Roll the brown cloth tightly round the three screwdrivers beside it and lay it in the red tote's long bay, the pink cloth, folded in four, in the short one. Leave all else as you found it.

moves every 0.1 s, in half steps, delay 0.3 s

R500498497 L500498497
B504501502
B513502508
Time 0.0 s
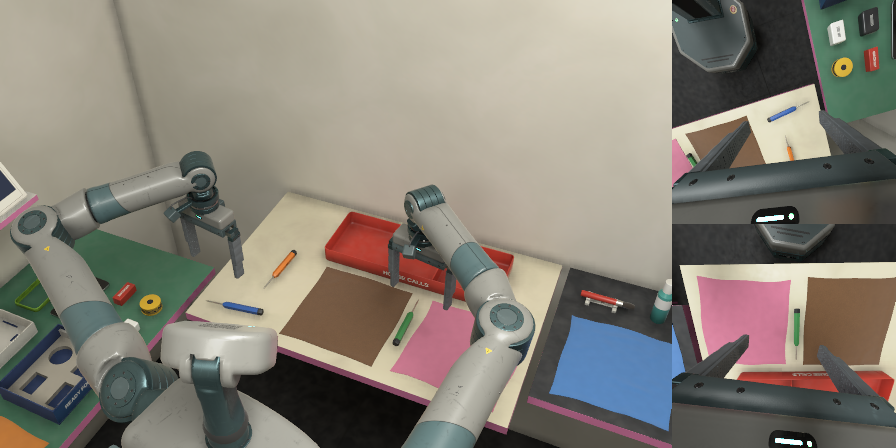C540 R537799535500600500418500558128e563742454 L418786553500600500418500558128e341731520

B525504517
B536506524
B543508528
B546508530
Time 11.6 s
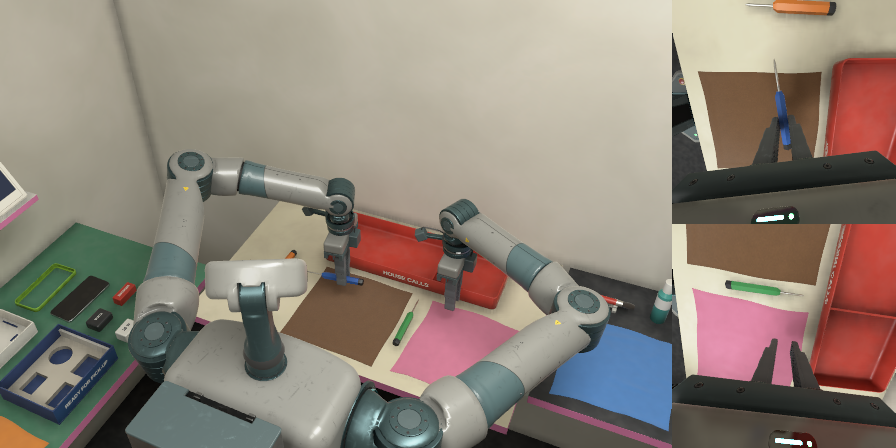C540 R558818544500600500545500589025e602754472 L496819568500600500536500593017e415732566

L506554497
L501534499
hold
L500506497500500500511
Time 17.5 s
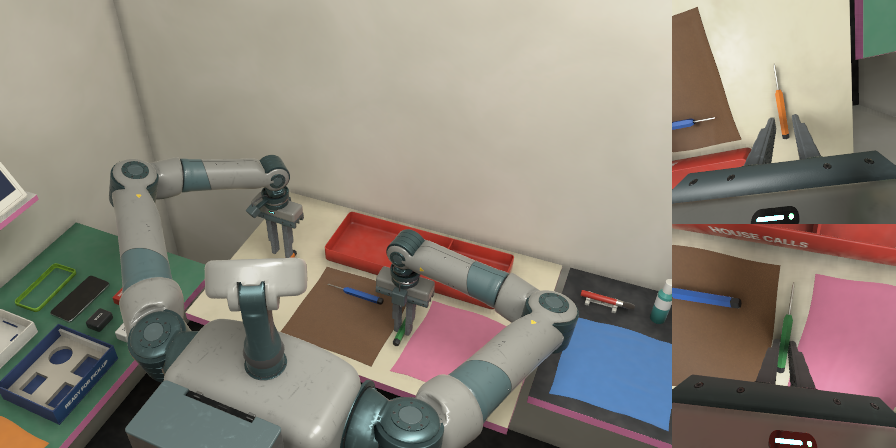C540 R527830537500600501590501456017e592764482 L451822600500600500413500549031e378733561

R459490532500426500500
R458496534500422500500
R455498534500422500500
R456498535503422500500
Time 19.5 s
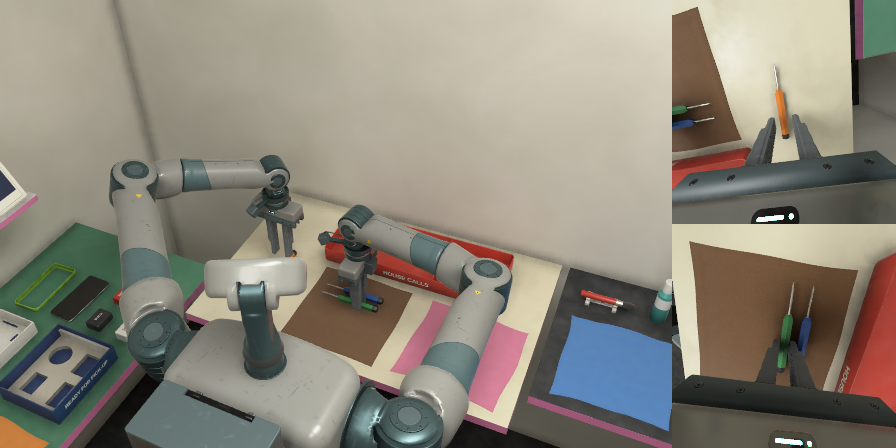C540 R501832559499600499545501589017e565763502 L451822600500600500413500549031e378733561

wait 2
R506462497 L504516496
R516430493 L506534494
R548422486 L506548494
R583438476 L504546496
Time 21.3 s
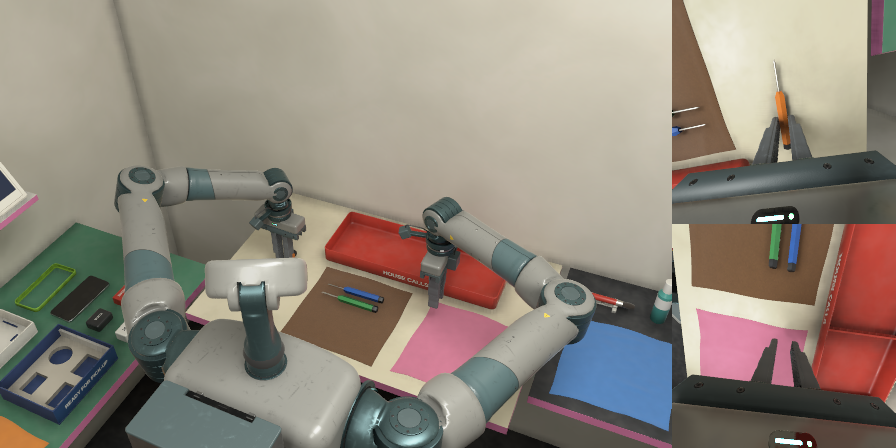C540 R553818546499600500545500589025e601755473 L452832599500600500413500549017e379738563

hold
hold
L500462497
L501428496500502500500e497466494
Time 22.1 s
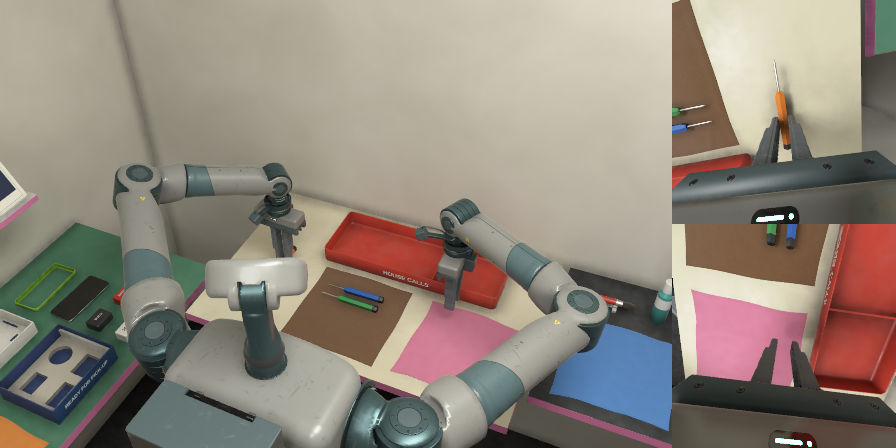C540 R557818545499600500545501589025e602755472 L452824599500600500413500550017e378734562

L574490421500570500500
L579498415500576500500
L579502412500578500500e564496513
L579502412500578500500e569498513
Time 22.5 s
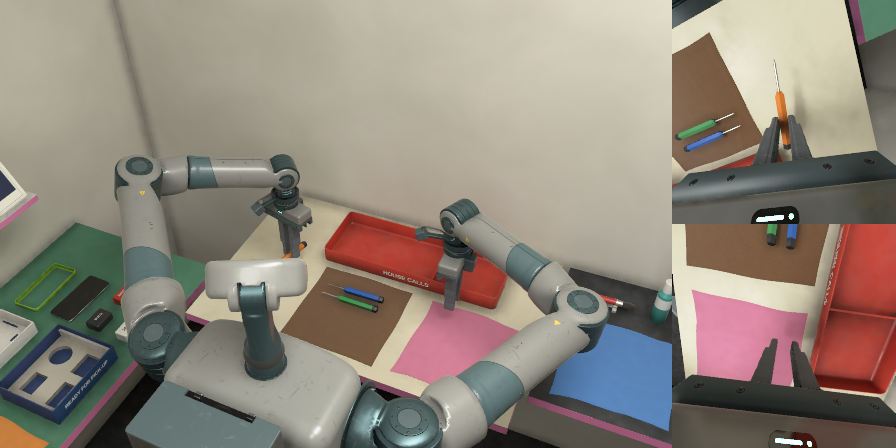C540 R557818545499600500545501589025e602755472 L461817590500600500432500573017e383730562

L579500412500578500500e574496511
L582502412499578499500e578500510
L581502414499578499500
L579504412499578499500
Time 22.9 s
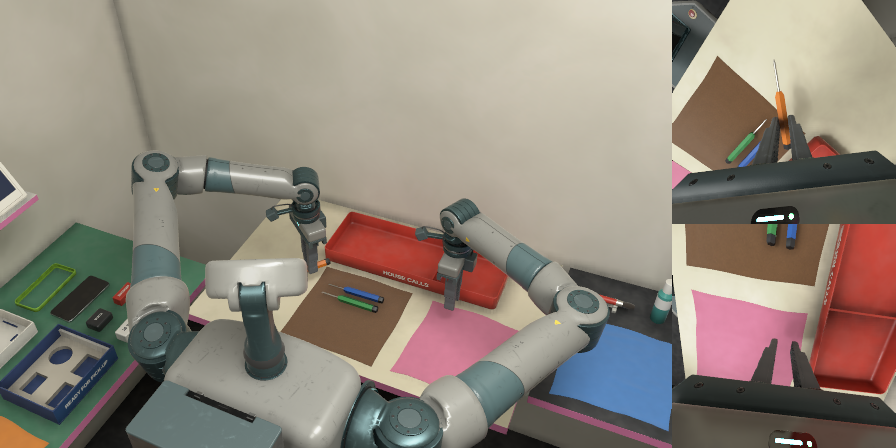C540 R557818545499600500545501589025e602755472 L474818576499600501469499595017e393730564

L578504414500578500500
L575508417500574500500
L564522428500564500500
L551538444500550500500e566522502
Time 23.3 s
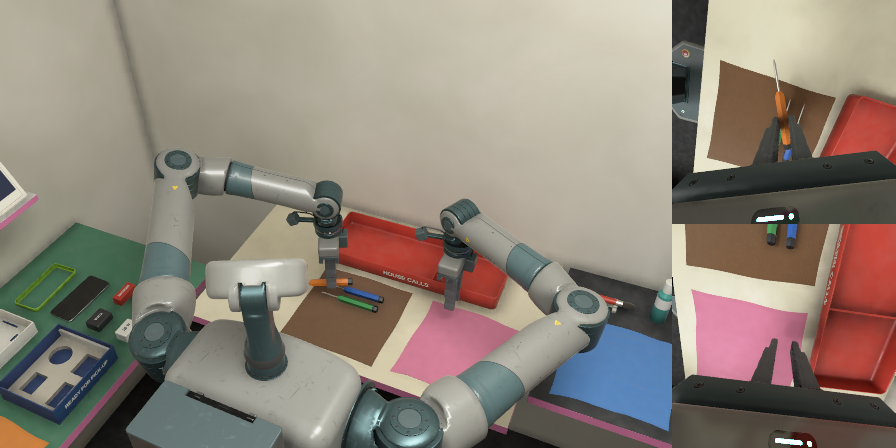C540 R557818545499600500545501589025e602755472 L488818563500600500513500599017e405730566

L531558463499532499500
L516568479
L506556492
L500536497
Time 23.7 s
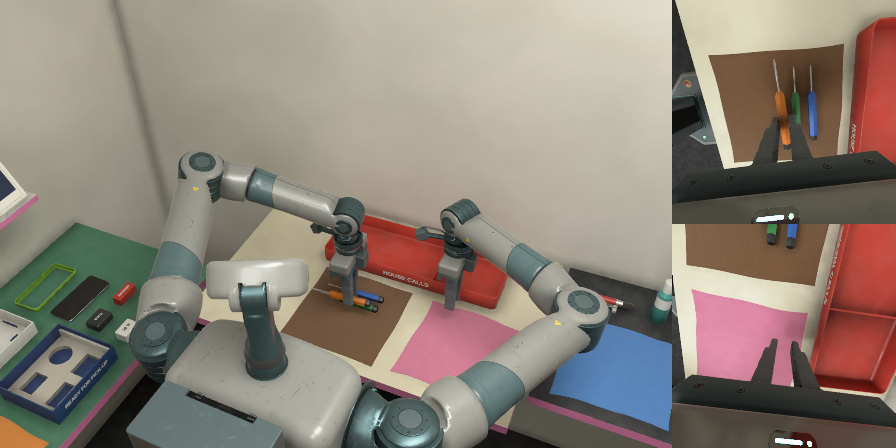C540 R558818545499600500545500589025e602755472 L497824553499600501543500590017e417733566

L499516499
L499506499500500500511
hold
L499498499
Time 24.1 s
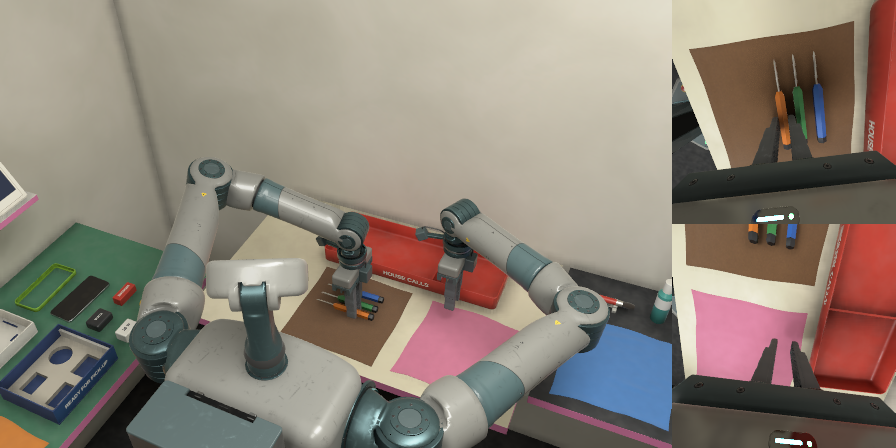C540 R557818545499600500545501589025e602755472 L498832552500600500545500589017e418738567

hold
L499494499
L499478499
L499462501
L499460516
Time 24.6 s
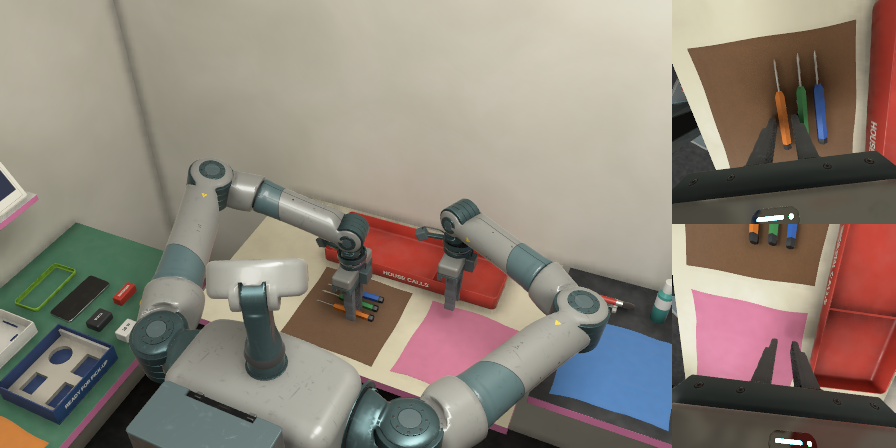C540 R558818545499600500545501589025e602755472 L498832552500600500545500589028e418738567

L496468533500500500540
L496482547500500500540
L494494551501498499540e494498500
L497508537501500499540e496506501
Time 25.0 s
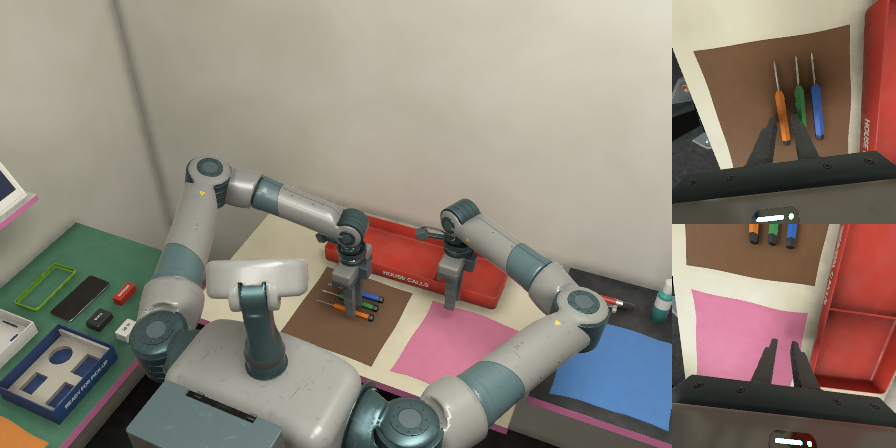C540 R558818545499600500545500589025e602755472 L498827553500600500545500589028e417735566

L497518520501500501535
L497526506501500501500
L499530501
L499524499
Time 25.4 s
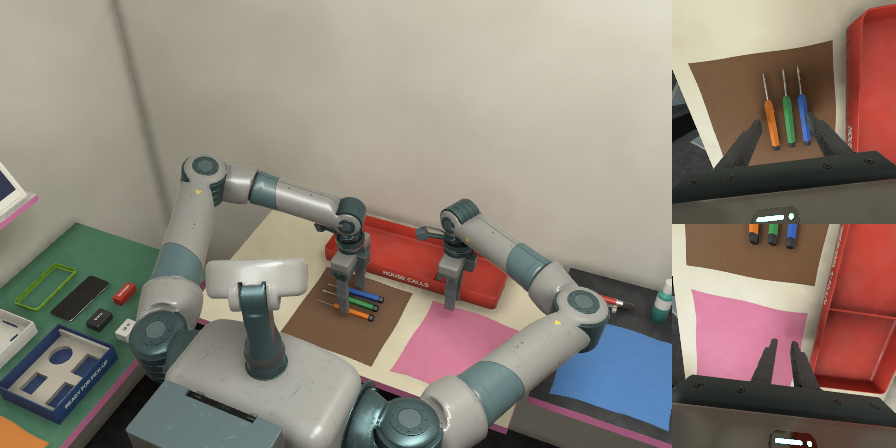C540 R557818545499600500545501589025e602755472 L497826561500600500545500589105e416735567

L499516499500500500490
L500508497
hold
hold
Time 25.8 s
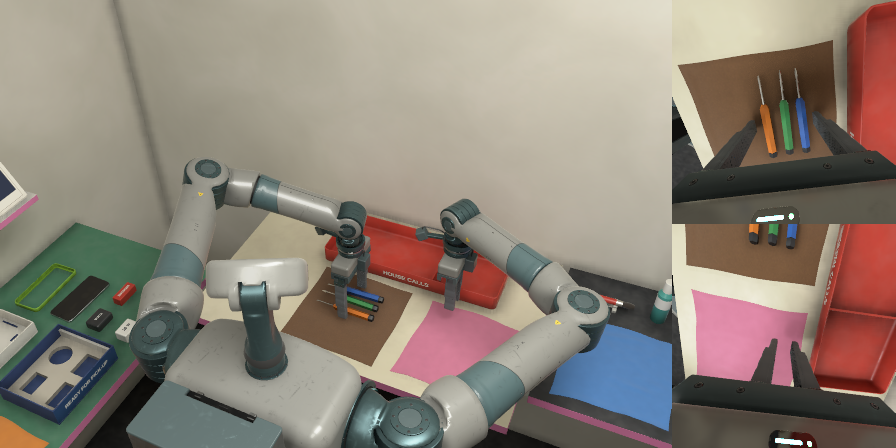C540 R557818545499600500545501589025e602755472 L497831561499600500545500589105e416738567

L499498499501500499473
hold
hold
L499498499500500500500
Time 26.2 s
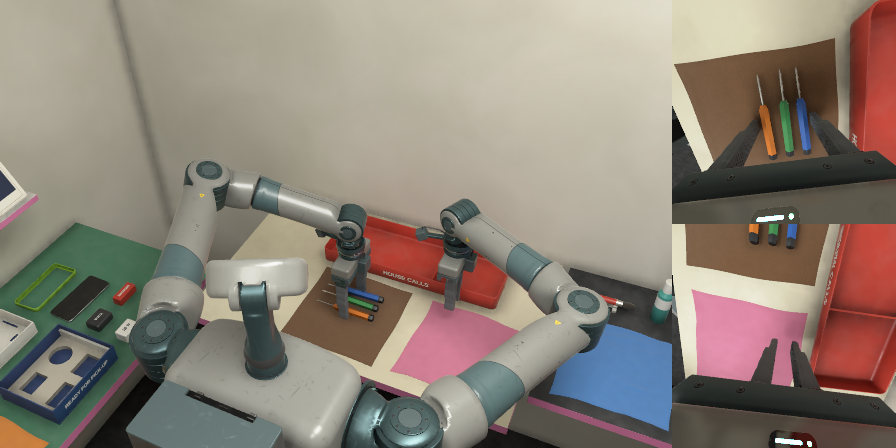C540 R557818545499600500545501589025e602755472 L497832561500600500545500589080e417738567

L499498499500500500489
hold
L500498497500500500496
hold
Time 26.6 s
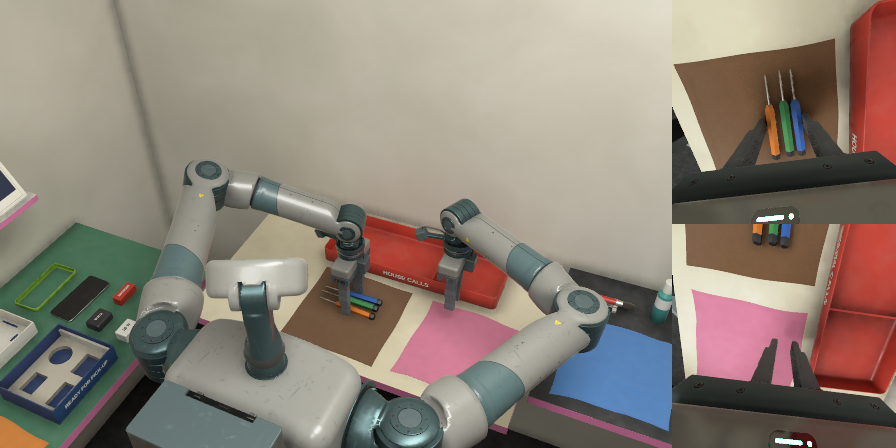C540 R557818545499600500545501589025e602755472 L497832561500600501545500589057e416738567

L499498499500500500509
L499498499
hold
hold
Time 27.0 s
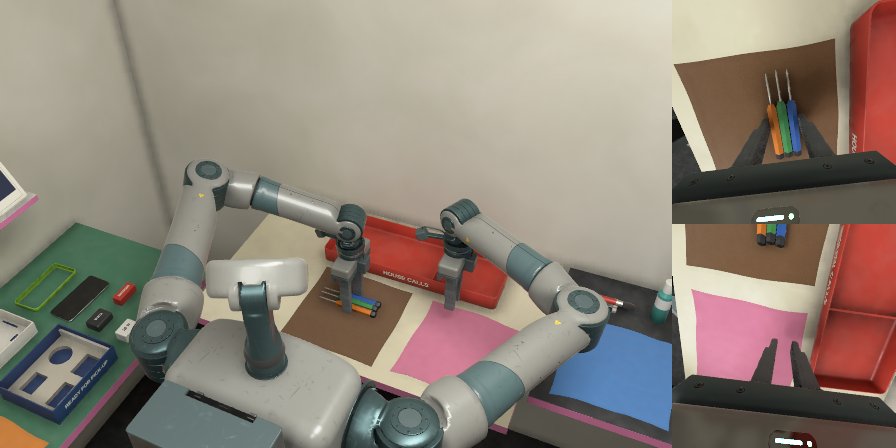C540 R557818545499600500545501589025e602755472 L497832561500600500545500589054e416738567

L499492499
L499468499
L499442499
L499444499
hold
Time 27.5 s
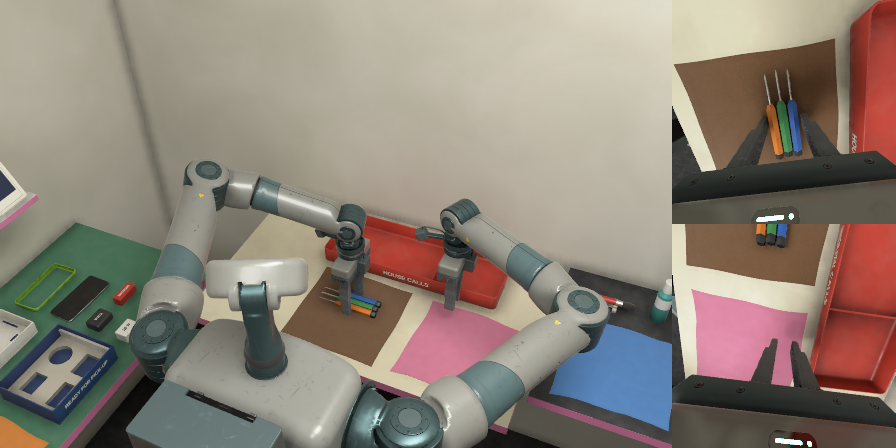C540 R557818545499600500545501589025e602755472 L497831561500600500545500589062e416738567

hold
hold
hold
L500498497
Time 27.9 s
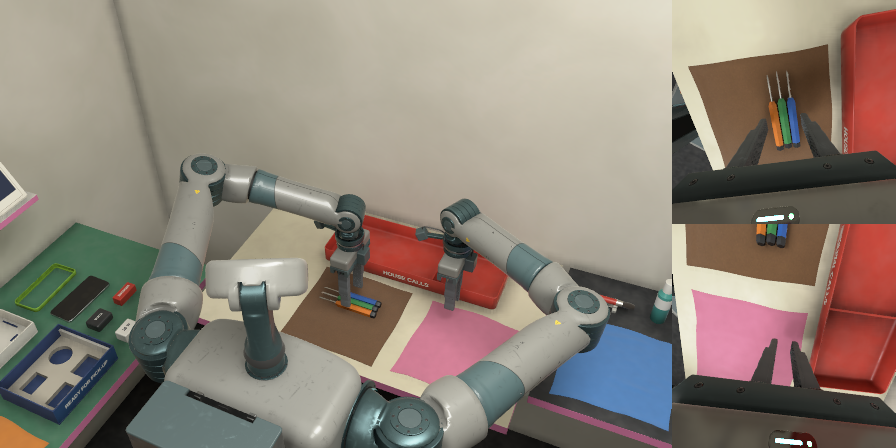C540 R557818545499600500545500589025e602755472 L497824561500600500545500589062e415734566

R484500510 L493496513500500500492
R463506531 L480494540e483496500
R439512552 L467494569500500500484
R424516565 L457496588
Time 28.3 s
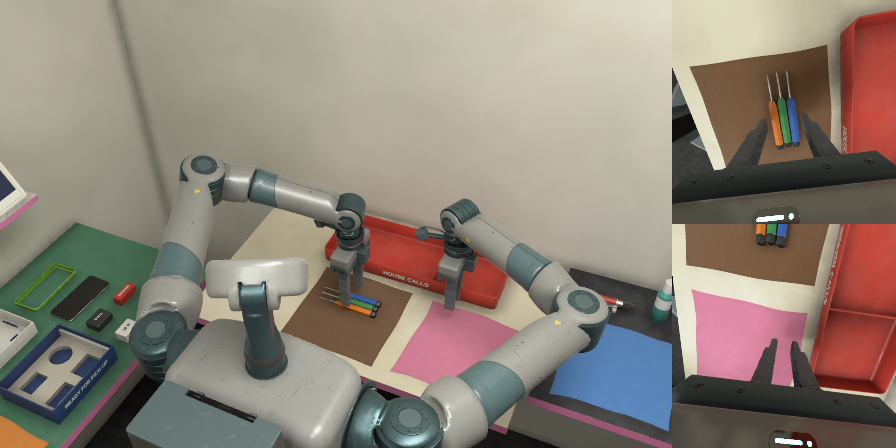C540 R557818545499600500545500589025e602755472 L497824561500600500545500589060e415734566

R416516572500500497500 L455498596500500500491
R415518573 L455500596
R415516573 L455502596500500500491
R416516572501498499500 L456502595
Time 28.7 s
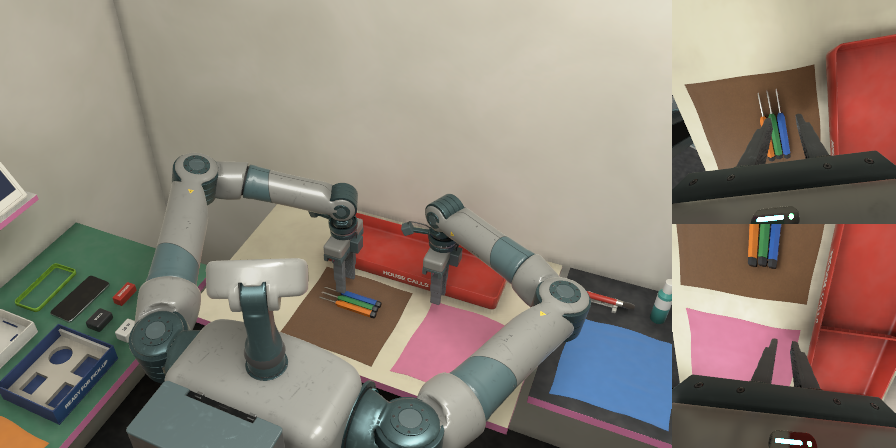C540 R547821554499600499545501589025e593756483 L491823574500600500545500589035e409735567

R431514561 L463500579
R455508537 L476498549
R482502516503500500500
R496498501
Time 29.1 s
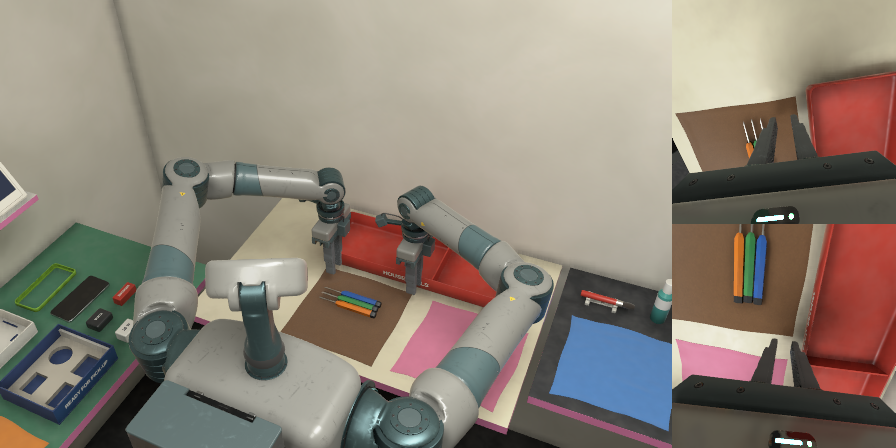C540 R533824566500600499545501589025e578757495 L484824589500600499545501589026e404737567

hold
hold
R503518494 L504520496e513508501
R507536490 L507538493e513516501
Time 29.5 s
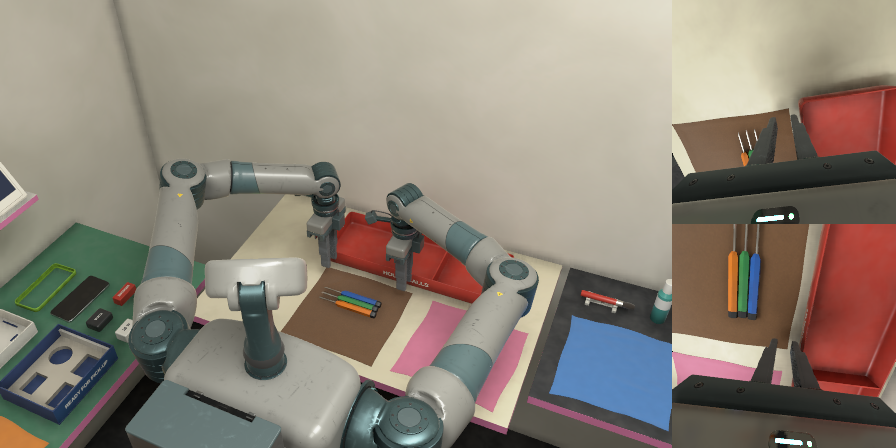C540 R531824568501600500545500590025e576757496 L483824592500600500545500589026e403738567

R507546490 L506548492
R506544492 L506544494
R501532496 L501532496
R500520497 L500520497
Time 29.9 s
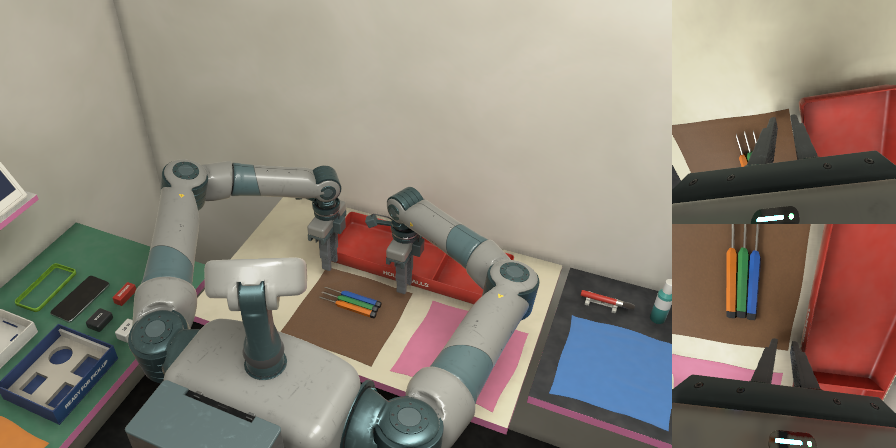C540 R531829568501600500545500590025e577760496 L483829592500600500545500589026e405739567

L500510497
hold
hold
R500504497500500500490 L500504497500500500490
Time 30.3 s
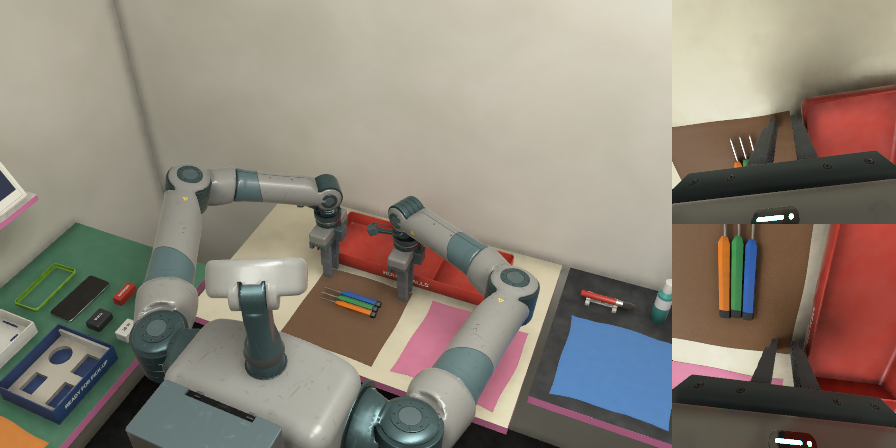C540 R531833567501600500545500590025e577762495 L484833592500600500545500589026e405742567

R500504497500500500490 L500504497500500500490
R500504497500500500492 L500504497500500500491
R500504497500500500492 L500504497500500500492
L500504497500500500495
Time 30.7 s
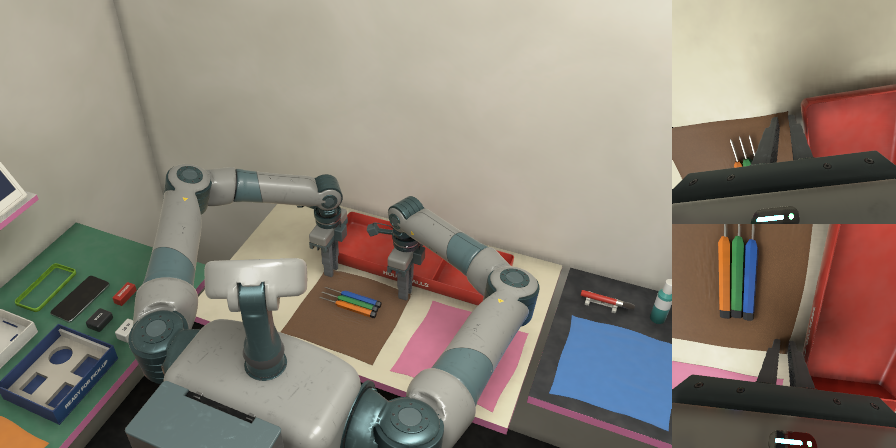C540 R531833567501600500545500590015e577762495 L484833591500600500545500589016e405742567

R500504497500500500495
hold
hold
hold
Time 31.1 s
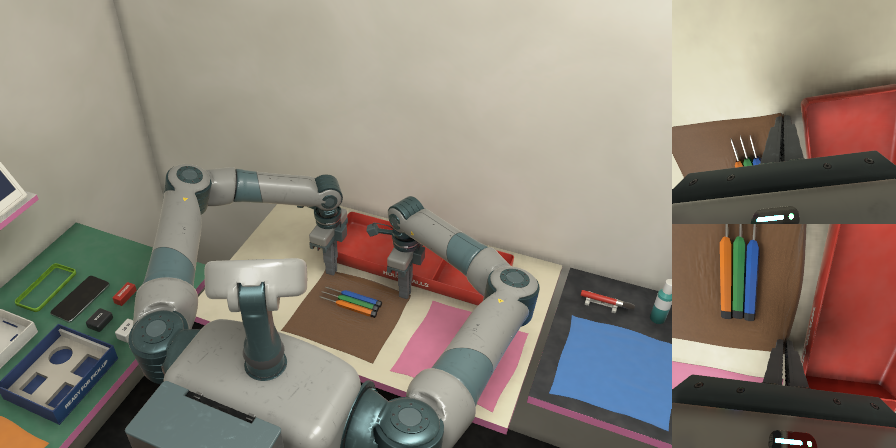C540 R531833567501600500545499590002e577762495 L484833591500600500545500589003e405742567

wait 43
R496476487508500497500 L493478487510500496500
R489450475518500493500 L487452476520500492500
R482432459530500487500 L480432460530500484500
R476430448534500483500e542454472 L475430446535500482500e421452486
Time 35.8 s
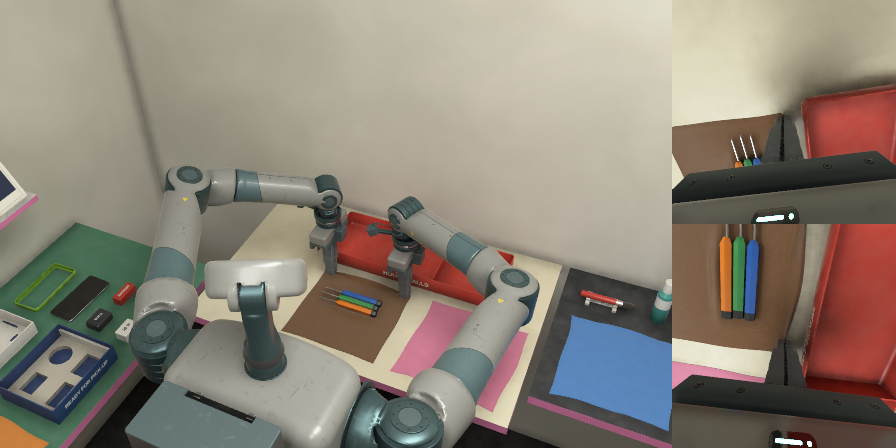C540 R531832567501600501545499590002e577762495 L484832591500600501545499589003e405741567

R470446439538500482500 L469446438538500479500e421460483
R469464438541500479500 L468464436541500479500e428478484
R469488435541500479500 L466486435541500479500
R469504435542500477500 L469502435541500479500
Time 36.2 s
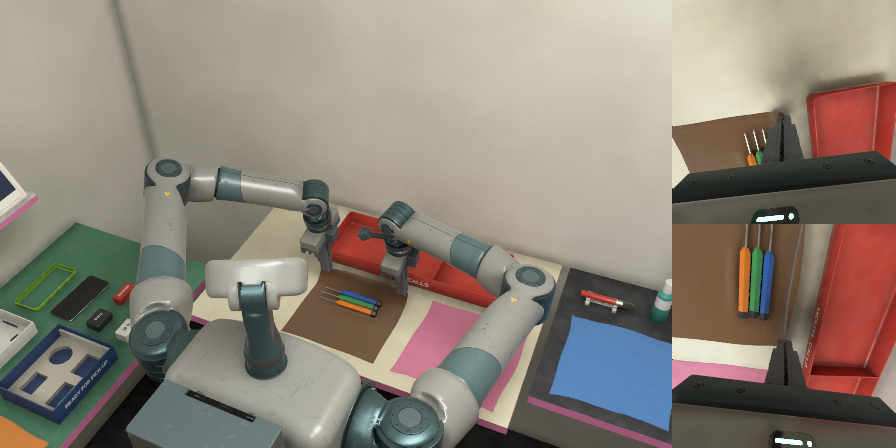C540 R528822560509598519543478587002e585755490 L480822584509598520544478587003e392734565

R472520441540500480500 L472518441541500479500
R475528449537500480500 L477528449538500479500
R480532460534500483500 L483532460534500480500
R484532470530500484500 L489532469530500484500
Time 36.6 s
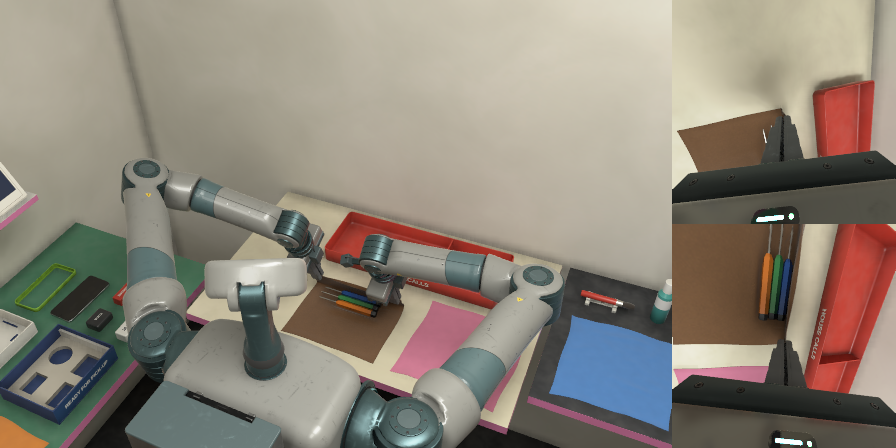C540 R523822550521588542539453579002e587755489 L475822574520588542540453579003e382736563

R490524479521500490500 L494522480520500489500
R496512487511500494512 L499510487511500494511
hold
L500498497
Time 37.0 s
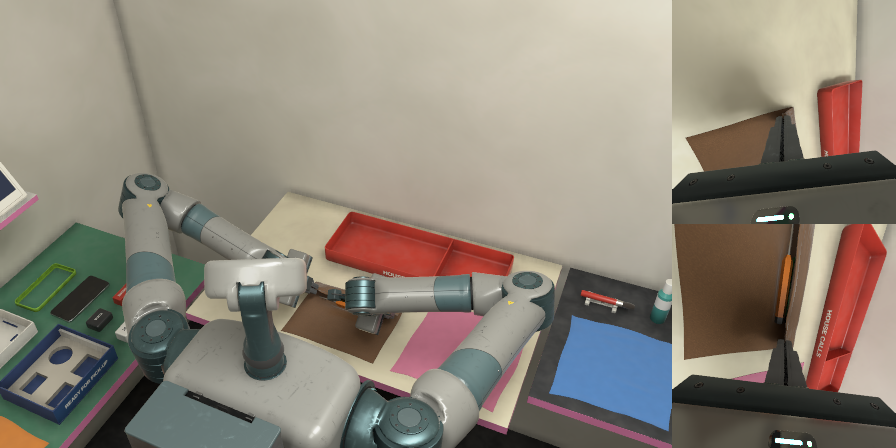C540 R520827545528578556534437570002e583762491 L472827569528578556535437570003e381746564

hold
R499496496499500501505 L499496496499500501506
R492488480487500507500 L492488480487500507500
R482478462473500513500 L482478462475500514500
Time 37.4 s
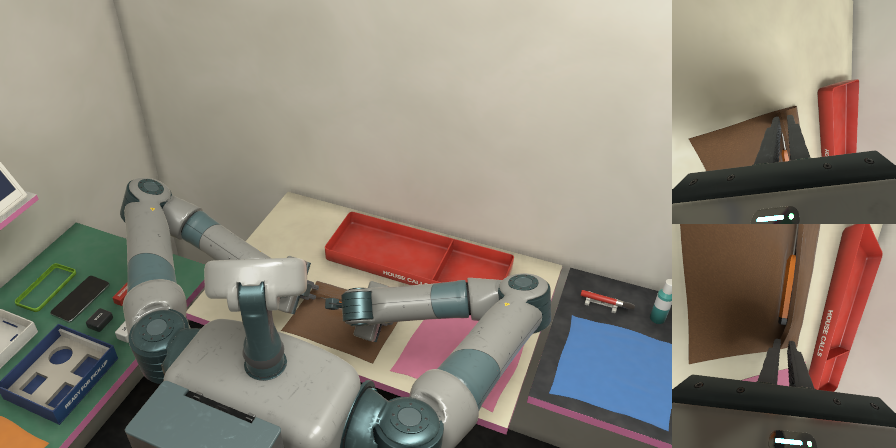C540 R520827544529576558534436569014e583763491 L472828568529576558534435568014e381747564

R472478443463500520500 L470476445463500520500e493436493
R465482433458500523503 L465482433458500523500e490438493
R461492429456500524500 L462490428455500523500e492448492
R459496428455500523500 L461494424455500523503e490460493
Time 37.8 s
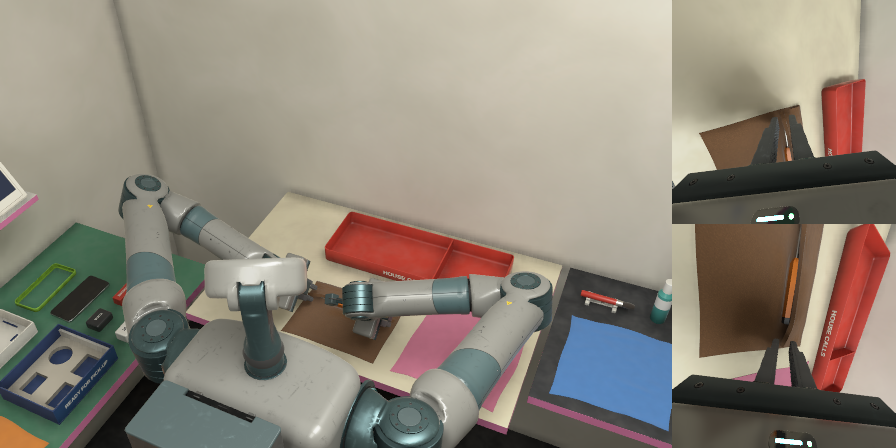C540 R518825540524584549537446575019e584760491 L470825564524584549537445575020e380742563

R456498425455500523500 L459498422455500523500e492470494
R456496422455500523500 L459498422455500523500e493476496
R456496422456502524500 L458496424455500523500
R461496426458502523503 L461496426458500523500
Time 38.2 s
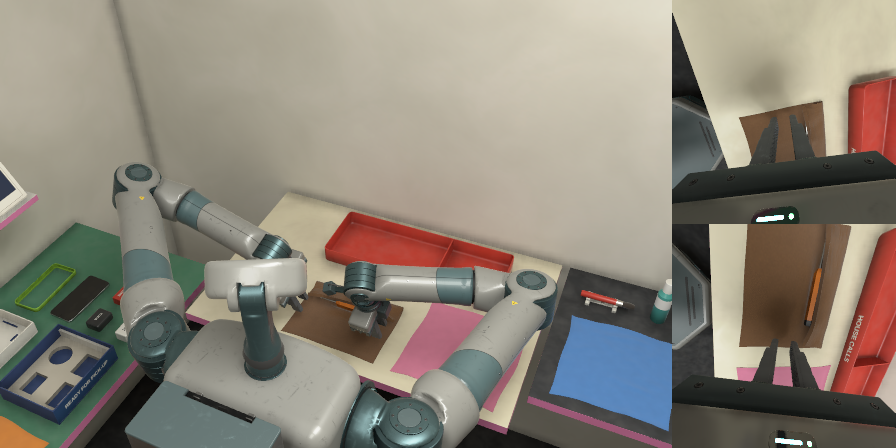C540 R511824528513596526542471586022e584759490 L463824552513595527543470585023e379734562

R472498446470500516500 L472494446469500517500
R484498470483500508500 L484496467
hold
hold
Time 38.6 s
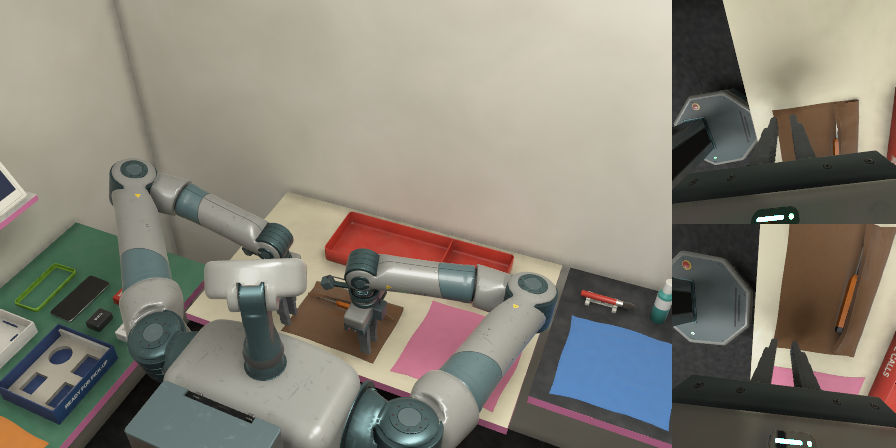C540 R505824517501600503545496589025e584762490 L457824541502600504545496589023e378732561

L500498497
R500498497
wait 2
R504518504 L504518504
R507536507 L507536510
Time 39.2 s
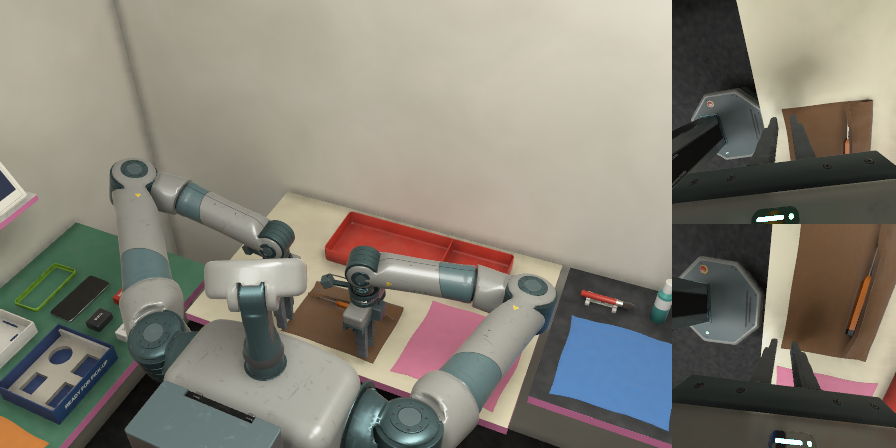C540 R504824516500600500545500589025e584762490 L456824540500600501545499589023e378732561

R508546508 L507548510
R506544506 L504544507
R501532501 L501532501
R500522497 L500520497
L500510497
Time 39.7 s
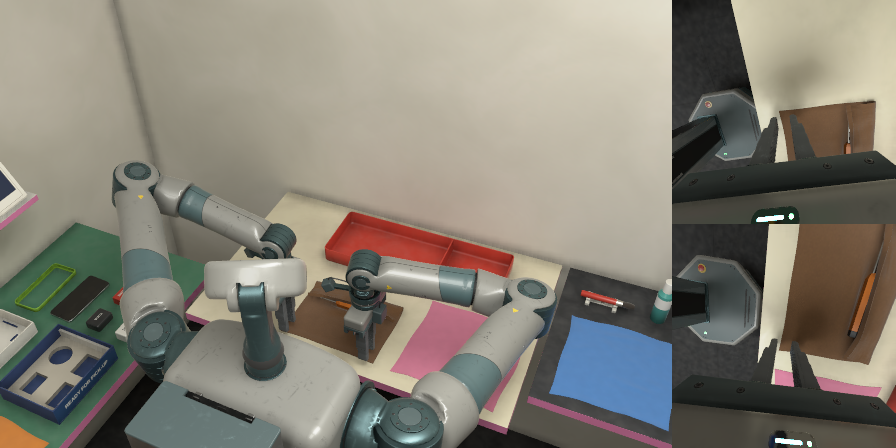C540 R505829517500600500545500589025e584766489 L457829541500600500545500590023e380736562

hold
hold
R501502499500500500475 L500504497500500500490
L500504497500500500490
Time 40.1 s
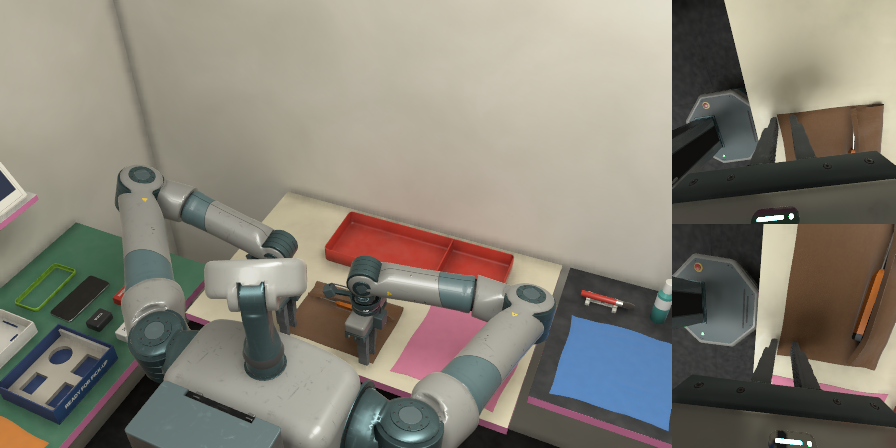C540 R505833517500600500545500589025e584768489 L457833541500600501545499589023e380738563

L500504497500500500490
L500504497497500500494
L500504497497500500494
L499504496497500500495
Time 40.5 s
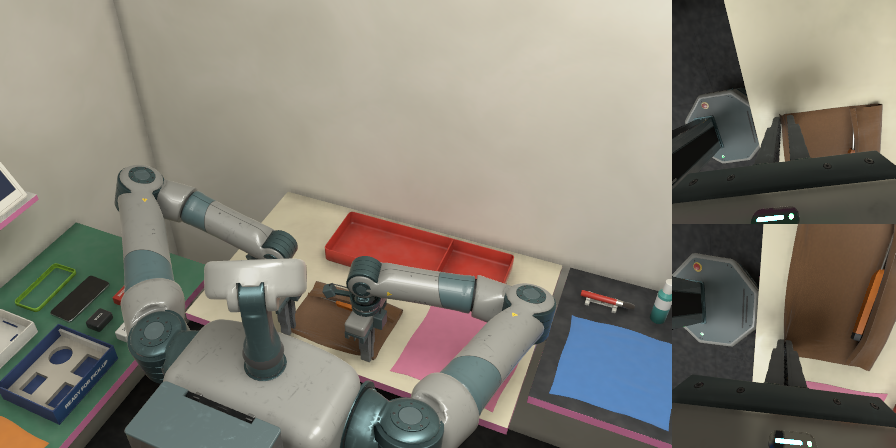C540 R505833517500600501545499589003e584768489 L457833542500600501545499589013e380738563

L499504496500500500500
hold
hold
hold
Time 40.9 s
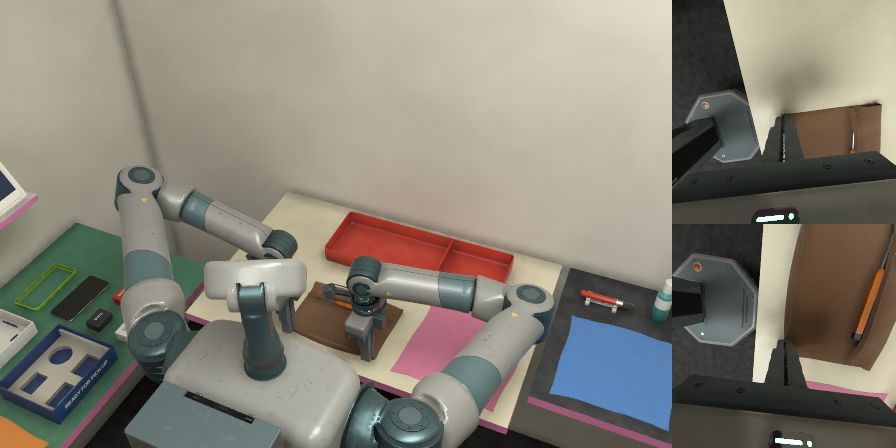C540 R505833517500600501545499589003e584768489 L457833542500600501545499589002e380738563

R508474514497500503500 L508474511496500501500
R517446531 L517446528494500503500e506464497
R527422550493500504500 L528424548492500503500e510452496
R532418558493500504500 L532418558493500504500
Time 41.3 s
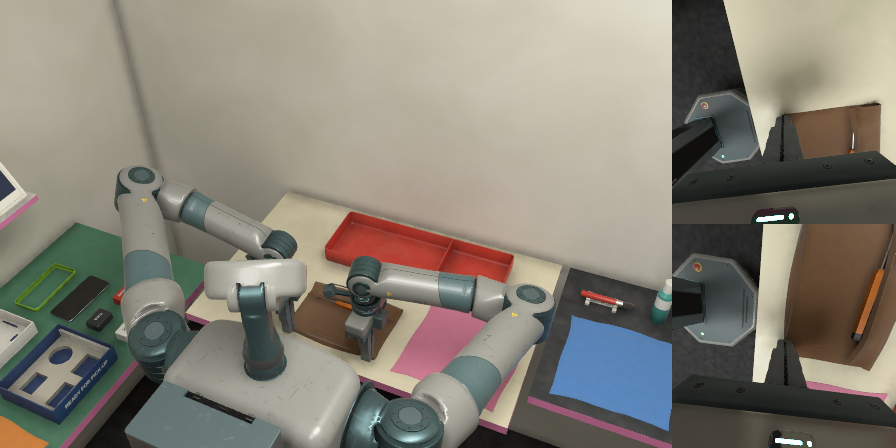C540 R505833517500600500545499589003e584768489 L457833542500600501545499589002e380738563

R537430568490500504500 L537428568492500506500
R541442575490500504500 L541442575490500504500
R544458584490500504500 L544458584489500506500
R547470586490500507500 L547470586489500506500
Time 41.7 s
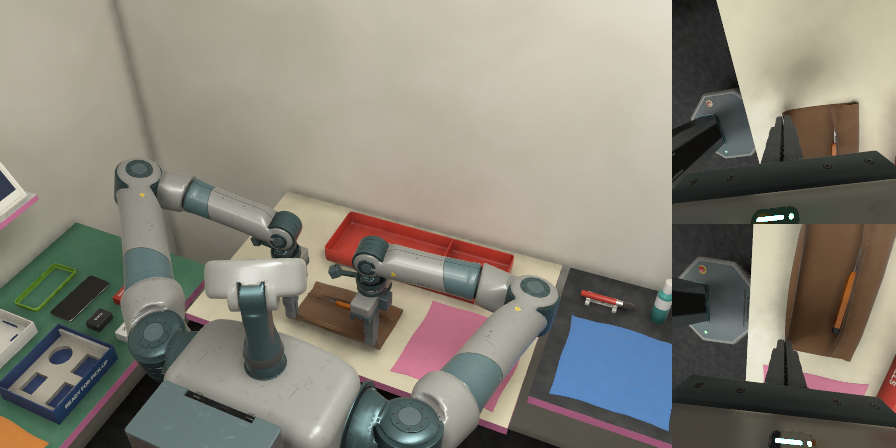C540 R509822525498600497545504589002e585760489 L461822549499600497545504589002e382730562

R548484591490500507500 L547484589489500506500e566500513
R549494589490500507500 L548494591490500507500e576508514
R548506591490500504500 L548506591492500506500e582518514
R548518588490500504500 L548516588492500506500e588530514
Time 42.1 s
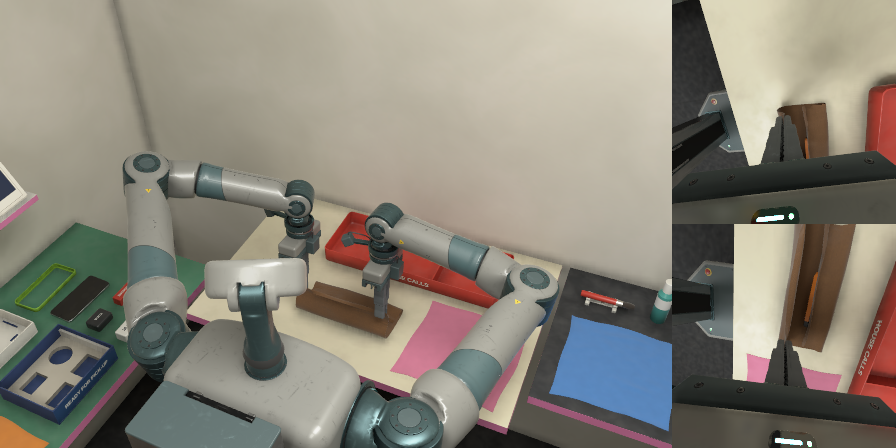C540 R516815539495599490545511589002e583756492 L468815563495599490544512589002e390730564

R545534585490500504500 L545532585492500506500e592540513
R542546576490500504500 L541544578492500506500e592546510
R534556562 L534556562493500504500
R527560547496500501500 L525560545
